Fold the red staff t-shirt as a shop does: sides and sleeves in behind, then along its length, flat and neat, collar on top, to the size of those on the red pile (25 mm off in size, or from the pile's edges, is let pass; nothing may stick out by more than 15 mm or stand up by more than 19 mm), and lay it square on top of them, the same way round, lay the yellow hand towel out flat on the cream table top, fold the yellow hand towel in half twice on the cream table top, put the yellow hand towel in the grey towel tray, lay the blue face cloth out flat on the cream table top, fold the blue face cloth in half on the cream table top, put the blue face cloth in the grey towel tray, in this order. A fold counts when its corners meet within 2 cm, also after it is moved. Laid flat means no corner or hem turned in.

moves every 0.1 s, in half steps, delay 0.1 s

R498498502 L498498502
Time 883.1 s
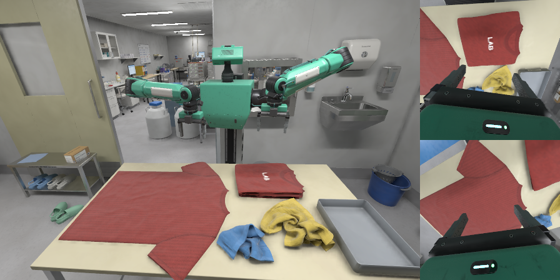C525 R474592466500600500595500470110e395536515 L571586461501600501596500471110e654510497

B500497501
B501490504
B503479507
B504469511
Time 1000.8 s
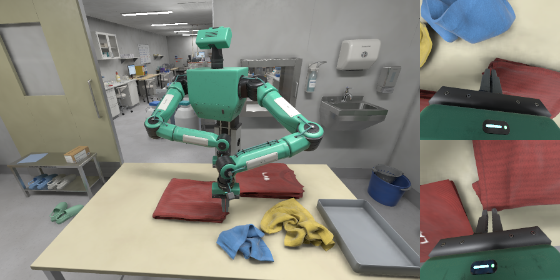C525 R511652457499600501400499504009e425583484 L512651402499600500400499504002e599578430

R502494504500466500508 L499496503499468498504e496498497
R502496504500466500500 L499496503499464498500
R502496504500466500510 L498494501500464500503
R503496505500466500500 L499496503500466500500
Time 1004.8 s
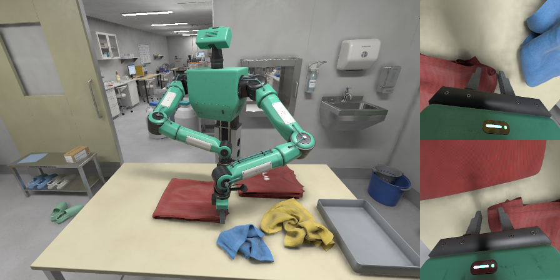C525 R514662459500600500493500400039e430576480 L508662402500600500493500400040e594590433

hold
hold
R499498503500500500493 L501498502500500500490
L501498502500500500490
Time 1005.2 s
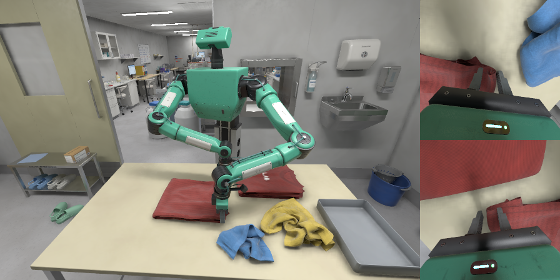C525 R514662459500600500493500400033e430576480 L508663402500600500493500400033e594590433

L499498503500500500503
hold
hold
hold
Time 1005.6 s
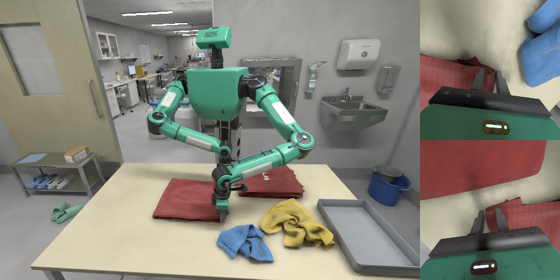C525 R514662459500600500493500400027e430576480 L508663402500600501493501400026e594590433

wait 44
R499498503500500500490 L499498503500500500490
R499498503500500500490 L499498503500500500490
R499498503500500500490 L499498503498500501496
hold
hold
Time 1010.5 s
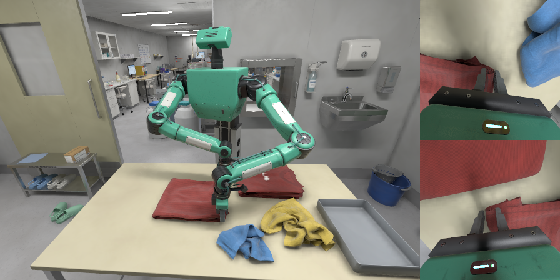C525 R514662459499600500493500400017e430576480 L508663402500600500493500400019e594590433

hold
R499500503499500498496 L501498502500500500493
hold
hold
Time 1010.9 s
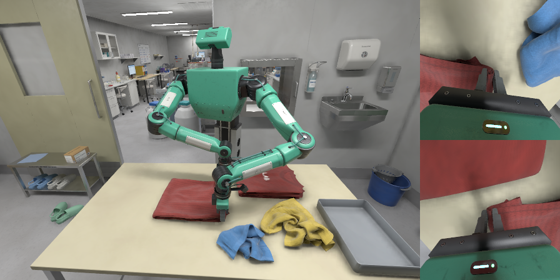C525 R513662459500600500493500400013e429576480 L508663402500600500493500400012e594590433

hold
R501498502500500500494 L499498503500500500494
R499498503500500500494 L499498503500500500494
R499498503
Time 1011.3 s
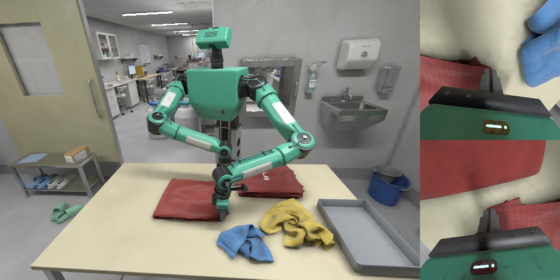C525 R514662459500600500493500400005e429576480 L508663402500600500493500400005e594590433

hold
hold
L498498501499500498490
hold
hold
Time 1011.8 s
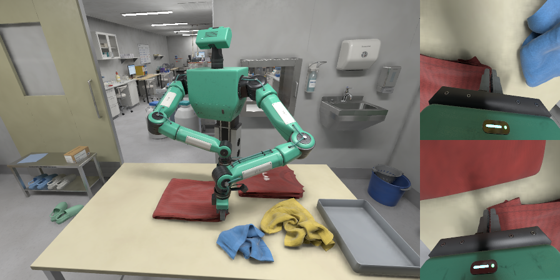C525 R514662459500600500493500400005e429576480 L508662402500600500493500400004e594590433

hold
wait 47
R495490503 L496488502
R488478504500502500500 L490476503
R479462506501502502495 L481462503
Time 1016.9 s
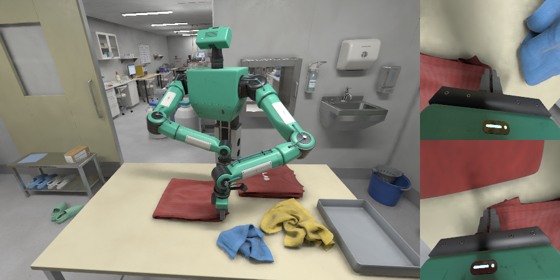C525 R513660459500600500493500400004e429575480 L508661402500600500493500400004e593590433

R468452507 L472450503
R461448506500500500500 L464444504
R459448507 L461448506
R453450505 L458448505
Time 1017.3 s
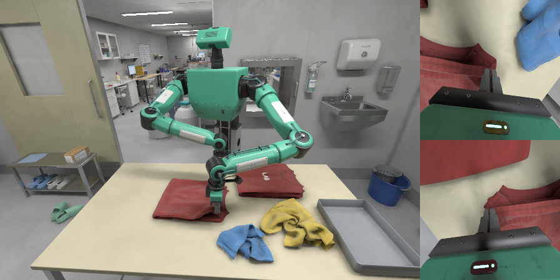C525 R506650460500600500492500400003e422569480 L501651402500600500493500400004e590587431

R453452505 L455450504e464482482
R453454505 L453452505
R452456506 L453454505
R450456507 L450454507
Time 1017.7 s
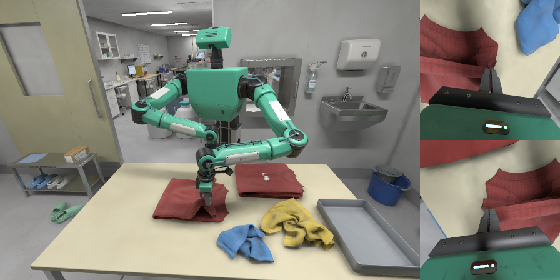C525 R496640460500600500492500400003e411562482 L492641403500600500493500400004e582584427

R447456506 L450456507
R445460507 L449458505499500503500
R445462507 L447460506
R445464505 L445462507500500500500
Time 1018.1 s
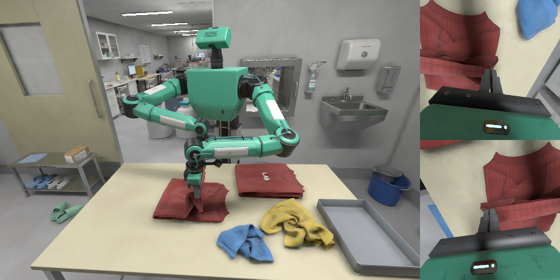C525 R483630461500600500492500400003e397553488 L479630404499600500493500400004e570581424

R443468506 L445466507
R441472507e452470533 L443470506
R445476507e458476532 L447476506
R459484507e467488528 L461482506
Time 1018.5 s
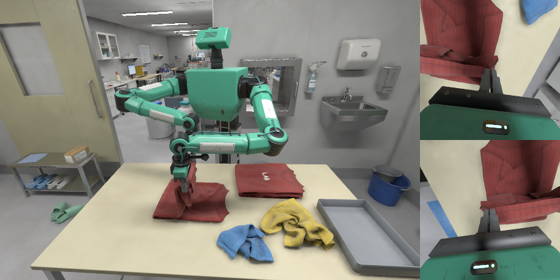C525 R470624462500600500492500400003e387548495 L467624405500600501493501400004e558579423

R471490505 L473488504
R486496503 L487496502
hold
hold
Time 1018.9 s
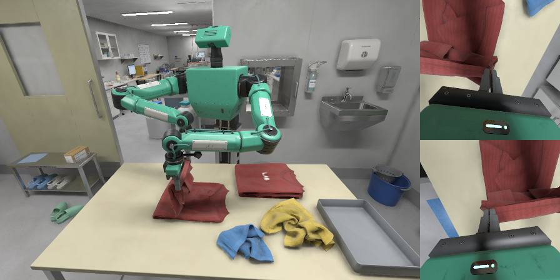C525 R466623463500600500492500400003e384547498 L463623405500600500493500400004e554577423

hold
hold
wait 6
R497494504 L497494504
R495490503 L493490504
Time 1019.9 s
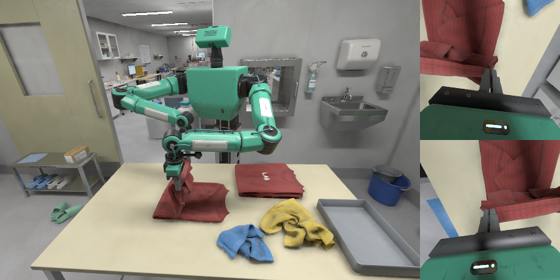C525 R466622463500600500492500400003e384547498 L463623405500600500493500400004e554577423

R488484504 L487482504
R482478504 L481476503
R475468503 L473468504
R468462503 L467460505
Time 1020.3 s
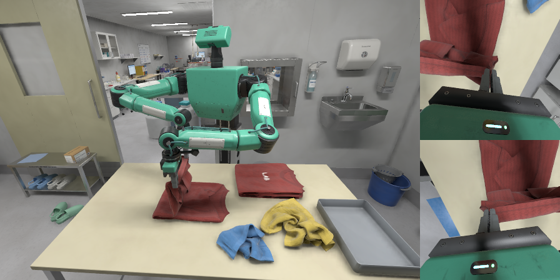C525 R463619463500600500492500400003e382545500 L460619405500600500493500400004e551576423

R462456503 L461454506
R456452506 L458450505
R454448507 L454448507
R456448506 L454448507
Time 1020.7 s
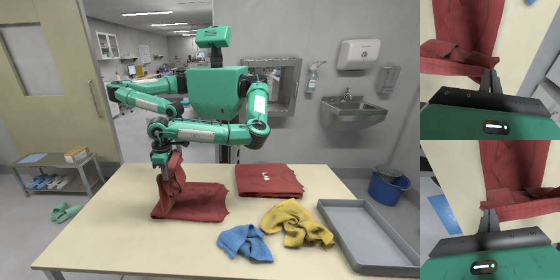C525 R454609463500600500492500400003e375539507 L451609406500600500493500400004e542571423

R457448503 L455448504
R457448503 L457446503498500501500
R458446505501500502500 L458446505
R458448505 L458446505
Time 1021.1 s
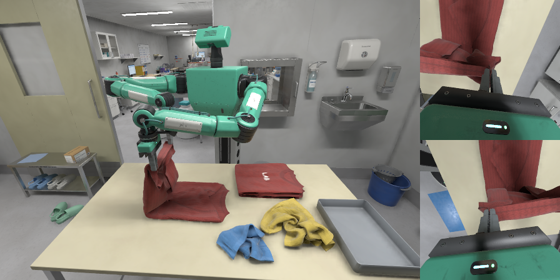C525 R444597464500600500492500400003e369533515 L440598406500600500493500400004e531564424

R452460506e479478539 L452458506
R445478505 L447476506
R445504505 L445504507
R455526504 L453526505
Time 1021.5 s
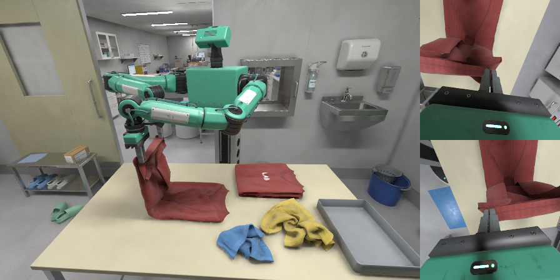C525 R432590465500600500492500400003e364529525 L429591408500600500493500400004e519557428

R496530502 L496528502
R541520497 L543520497e538518481
R569514495 L570516492e560520473
R574514497 L575514494
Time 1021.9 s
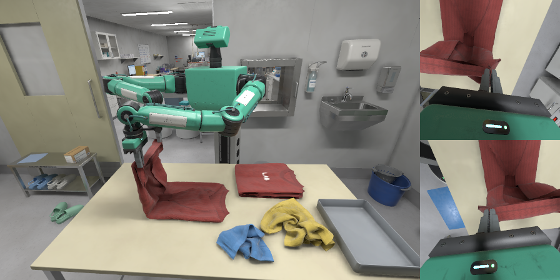C525 R436597465500600500492500400003e365532522 L432597407500600499493499400004e522560427

R566522498 L568520498
R557530498 L558530500
R555538499 L555538498
R553542498 L552542497
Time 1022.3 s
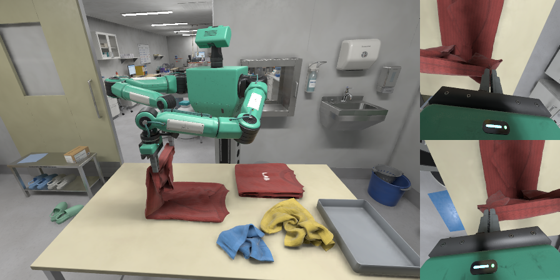C525 R449604464500600500492500400003e372536511 L445604406499600500492499400004e536567423

R553546498e530522461 L552546497
R551546499 L552548497e546528497
R548546498 L550548498e547520499
R547546499 L547544499
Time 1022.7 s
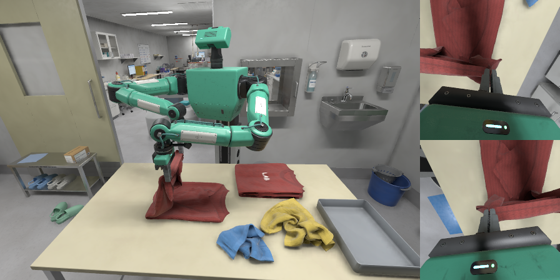C525 R459613463499600500492500400003e377539504 L455613405500600500493500400004e544572423

R546552502 L547552501
R548548498 L546548498
R550546498 L547548497
R549546500 L550546498
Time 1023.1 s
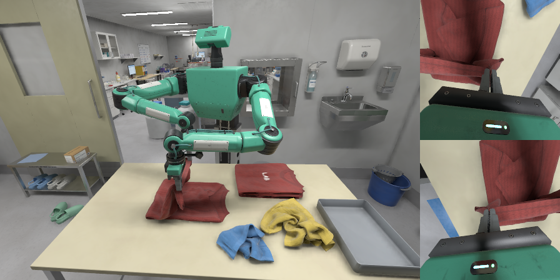C525 R469624462499600501492501400003e386546497 L465625405500600500492500400004e555577423

R549544500 L550544498
R551544499 L550544498
R549544500499500498500 L550546498
R548546498 L548546498
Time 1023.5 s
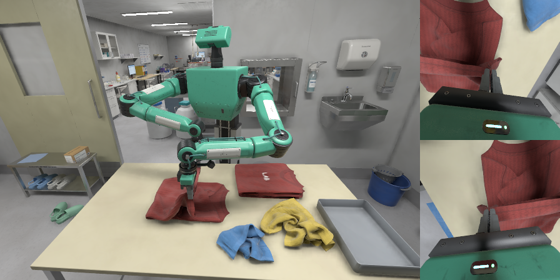C525 R480635461499600501492500400003e395554490 L477635404499600500493500400004e566582425

R548546498 L549546500
R549544500 L548544498
R549544500 L548542498
R551544499 L550544498
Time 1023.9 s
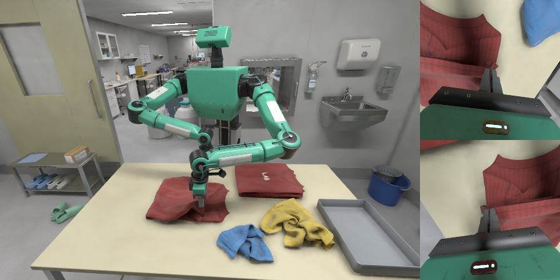C525 R491645460500600501492500400003e405562485 L487646403499600500492500400004e576586427

R551542499 L550542498
R549540500 L550542498e537504511
R545536500 L546536498
R540530500 L540530500
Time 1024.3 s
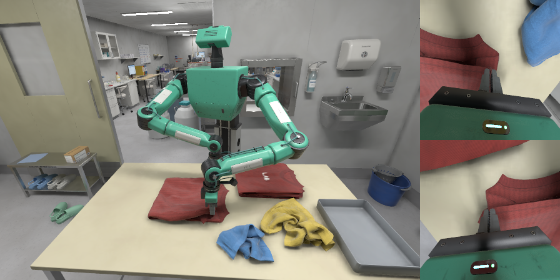C525 R502655460499600501492501400003e417570482 L499656402499600500493500400004e586588430

R532524502 L531524500
R525518501 L525518501
R516512501 L518512500
R509506500 L509506500
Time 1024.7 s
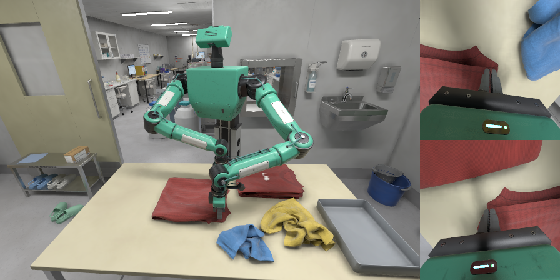C525 R509660459500600500492500400003e425574481 L505661402499600500493500400004e591589433

R504502503 L503502501499500498500
hold
L499498503
hold
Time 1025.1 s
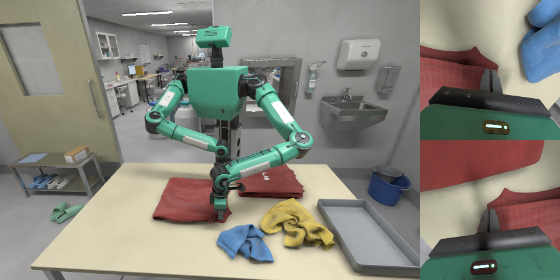C525 R510661459500600500492500400003e426575481 L506662402500600500493500400004e592589433

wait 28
R495492503 L495492503
R488482504 L488482504
R475468503 L475466503
R462456505 L462452503
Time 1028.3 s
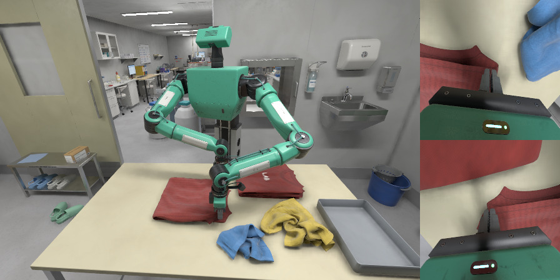C525 R509659459500600500492500400003e424574481 L505660402500600500493500400004e591589432

R453446505 L453444505
R449442505 L450442507
R445442507500498500500 L447442506
R445444507 L445442505
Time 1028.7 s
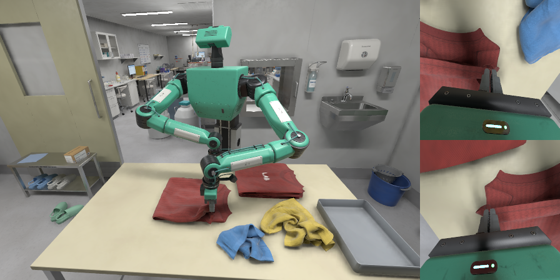C525 R498647460500600500492500400003e411564483 L494647403500600500493500400004e582586428

R445446505500500500500 L445444507
R443446506 L443444506
R443446506 L443444506e446478485
R441446507 L442444509e444476485
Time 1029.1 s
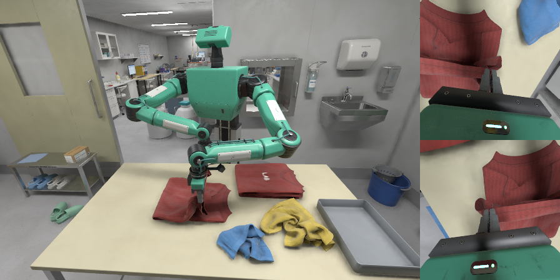C525 R487636461500600500493500400003e402558487 L484637403500600500493500400004e574583426

R441446507 L443446506
R441448507 L441446507
R441448507 L441446507
R443448506 L441446507
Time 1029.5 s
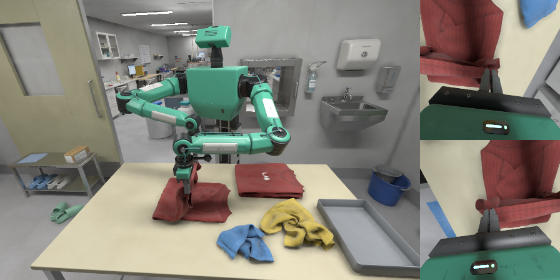C525 R474625462500600500493500400003e390549493 L471625404500600500493500400004e561578423

R443448506 L443446506
R443448506 L444446508
R443448506 L441446507
R441448507 L441448507
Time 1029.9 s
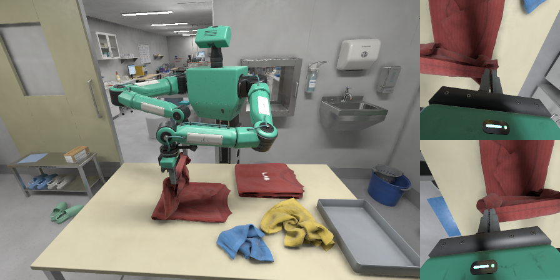C525 R461613463501600500493500400003e379542502 L458614405500600500493500400004e548573422

R441448507 L441448507
R441450507 L443448506
R440450505e467468550 L443448506
R443452506501500502500 L444450508e437458513
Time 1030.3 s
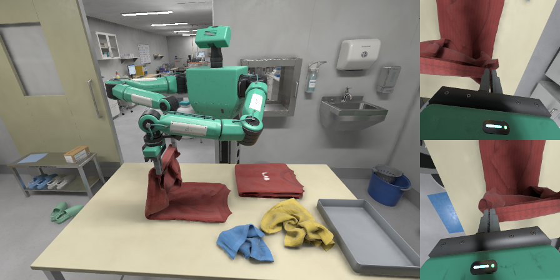C525 R448602464501600500493500400003e370536513 L444602406501600500493500400004e534566424

R447454506 L447452506
R454458502 L453458505
R468472503 L469472504
R481482503 L483480502
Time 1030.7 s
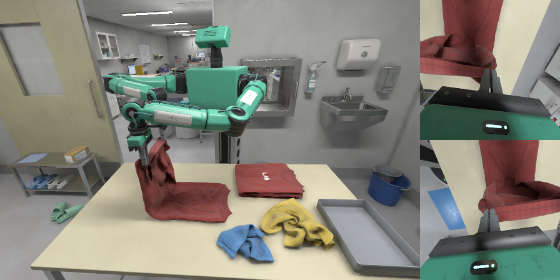C525 R435591465500600500493500400003e364529525 L431592407501600500492500400004e519556427

R494490501 L496490500
hold
hold
hold
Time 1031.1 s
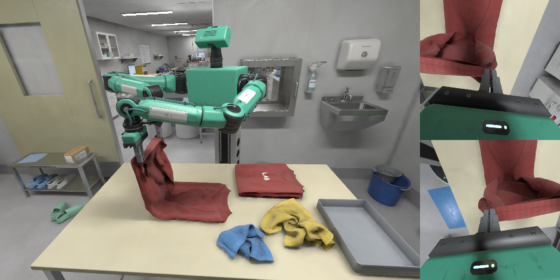C525 R433590465500600500493500400003e363529526 L429590407500600500493500400004e518555428

hold
hold
R505500502
L505498502
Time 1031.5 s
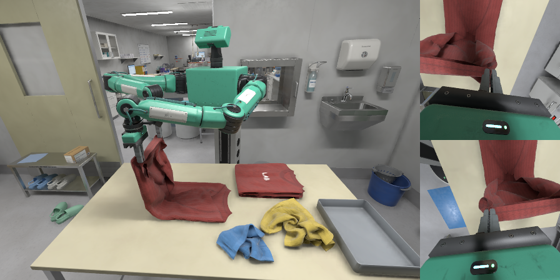C525 R433590465500600500493500400003e363529526 L429591407500600500493500400004e518555428

hold
L504498500
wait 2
R505498502
L505496502
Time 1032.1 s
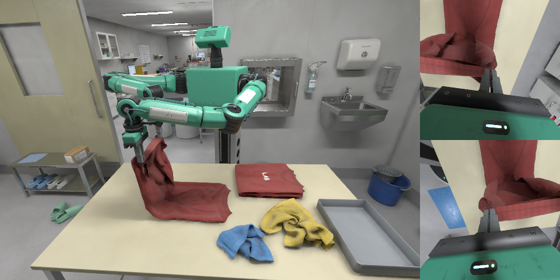C525 R433590465500600500493500400003e364529525 L430591407500600500493500400004e518556428

R507498501 L509496500 B501499500
R510498502 L511498499 B501497499
R512498501 L512500501 B502496499
R512498501 L513498503500498500500 B502496499
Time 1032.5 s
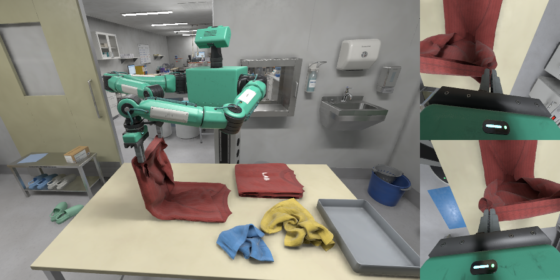C525 R434590465500600500493500400003e363529524 L430591407500600500492500400004e519556427

R513498500 L515496499 B503495499
R518498500 L520498499 B503494499
R520498499 L521498501 B503494498
R522498500 L524498499 B503493498
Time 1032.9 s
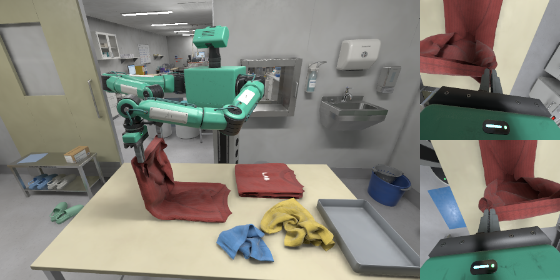C525 R433590465500600500493500400003e362529523 L430590407500600500493500400004e519557426

R525498501500498500500 L526498498 B504492498
R525498501 L527498500500498500500 B505491498
R526498498 L529498499 B505490497
R528500497 L530498498 B505490497
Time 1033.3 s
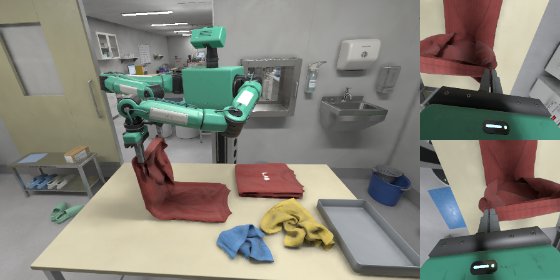C525 R434590465500600500493500400003e360529519 L430590407500600500493500400004e519559424

R530500501500498500500 L533498499 B505489498
R531498500 L533496499 B506489498
R533496499 L537498497500498500500 B506488497
R535498498 L535498498 B506487496
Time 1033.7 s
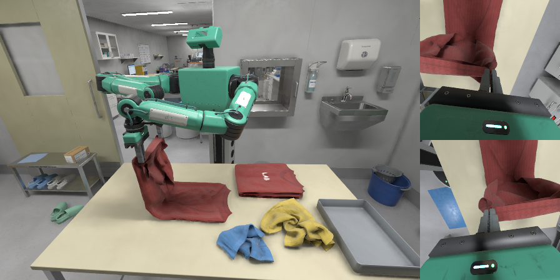C525 R434590465500600500493500400003e357528515 L430590407500600500492500400004e519560421

R536498499500498500500 L538498498500498500500 B506487497
R534498500 L538498500 B507487497
R538498498 L542498498500498500500e537502492 B507486497
R539498497 L541498496e536500492 B507486497
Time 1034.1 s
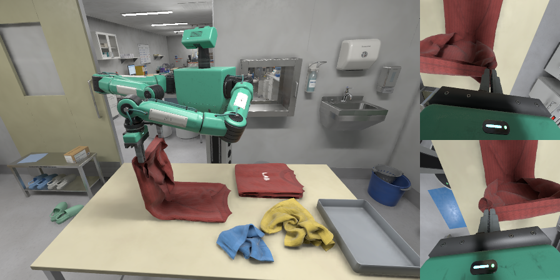C525 R434590465500600500493500400003e355528512 L430591407500600500493500400004e519562420

R540498499497498499500 L542498498 B507485496
R538498500 L542498498500498500500 B507485496
R538498500500498500500 L540498499 B507485496
R538498500e528496471 L542498498500498500500 B508485496
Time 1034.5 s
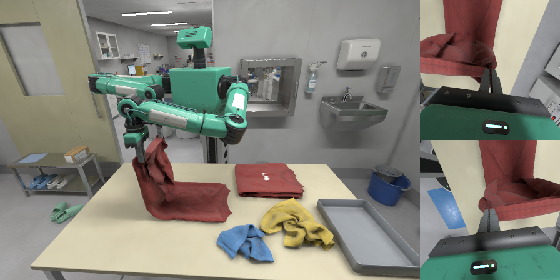C525 R434590465500600499493499400003e353528508 L431591407500600500493500400004e519563418

R540498498500498500500e529494473 L544498497 B508485496
R540498498 L544496496 B508485497
R538500499 L543498499500498500500 B507485497
R538498499500498500500 L543498499 B507485496
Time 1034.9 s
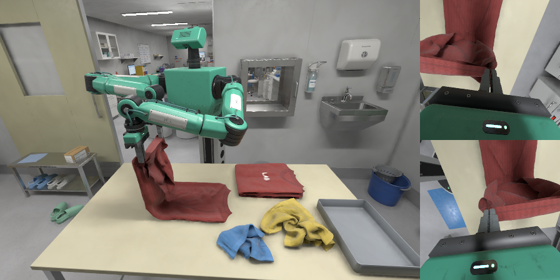C525 R434590465500600500493500400003e351527504 L431591407500600500493500400004e519564417

R539498501 L543498499 B507485496
R539498501 L541496500500498500500 B508485496
R538498499 L540498498 B508485496
R537498497500498500500 L540498498 B507485497
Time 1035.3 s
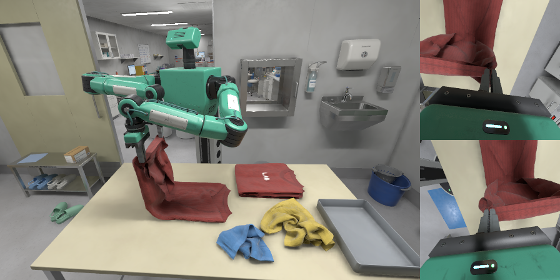C525 R434590465500600500492500400003e349527499 L431590407499600500493500400004e518565417

R534500499 L538498499499498498500 B507486497
R536498502 L539498500 B507486497
R535498500499498498500 L537498499500498500500 B507486496
R532498500 L536498498 B506487497
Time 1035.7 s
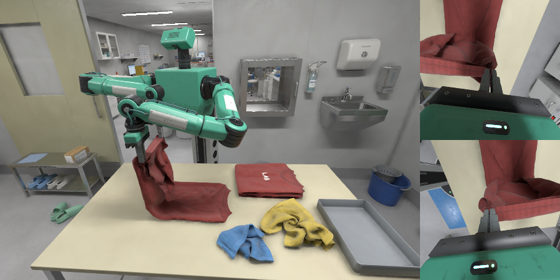C525 R435590465500600500493500400003e348527496 L431591407500600500493500400004e518565418

R531498501 L532496499 B506488497
R533498501 L533496501 B506488497
R531498500500498500500 L532498499500498500500 B506488497
R526498501 L528498500 B506489497
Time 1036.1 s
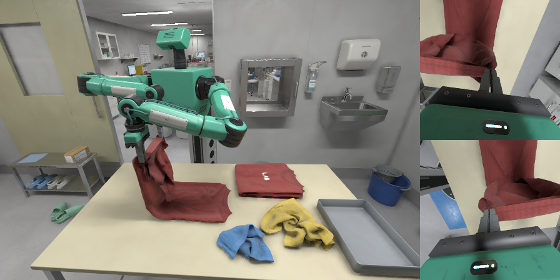C525 R435590465500600500492500400003e348527494 L431590407500600500492500400004e518565418

R524498502 L528498500 B505490497
R524498502 L526498501 B505490498
R523498503 L524496502 B504491498
R520498502500498500500 L522496501500498500500 B504492498
